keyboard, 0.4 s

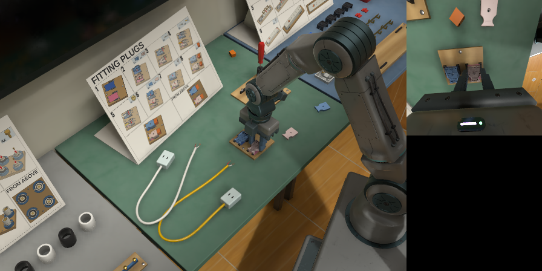R 133 1142 943, 0 100 0, 71 0 -70, 29. Base. Camera 1932, -2 76 65, 100 2 0

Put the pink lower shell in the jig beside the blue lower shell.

> r10 x29
